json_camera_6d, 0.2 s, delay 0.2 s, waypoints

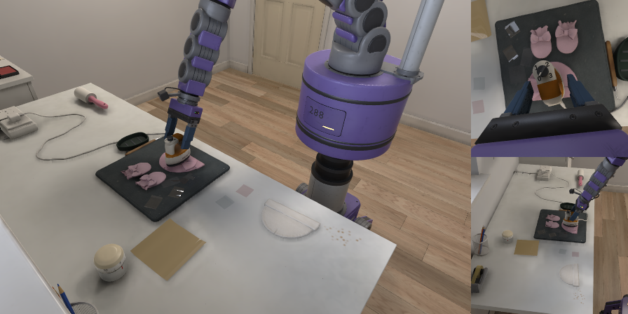R -184 -51 958, -30 92 24, -77 -38 50, 68. Base. Camera 625, 1 -80 -60
{"arm": {"position": [-0.184, -0.051, 0.958], "rotation": [-0.559, 0.038, -0.828, -0.773, -0.383, 0.505], "gripper": 0.068}, "base": [0.000, 0.000, 0.000]}

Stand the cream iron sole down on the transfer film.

{"arm": {"position": [-0.164, -0.110, 0.942], "rotation": [-0.561, 0.051, -0.826, -0.776, -0.380, 0.503], "gripper": 0.068}, "base": [0.000, -0.001, 0.000]}
